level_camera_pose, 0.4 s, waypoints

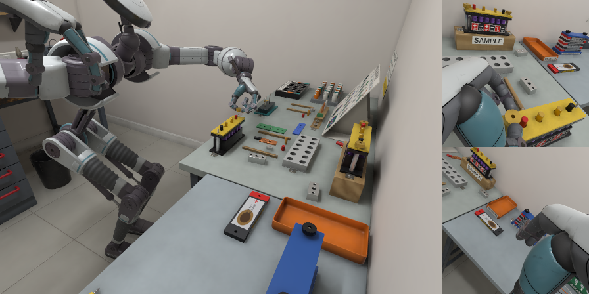R -300 135 498, 1 100 0, 98 -1 -19, 119, tips 21 -14 152, 30 130 154, 6 130 155. L 83 387 994, -46 71 -53, -77 -2 64, 9, tips 24 -36 133, 27 -76 135, 9 -56 78. Base. Camera 1296, 1 49 87, 100 -2 0
R425534375501600500598499481119t500500500i500500500m500500500 L521597498454571447423498564009t500500500i500500500m500500500 B500500500

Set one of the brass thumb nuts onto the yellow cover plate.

L520599498453570447423497563000t500494497i501508496
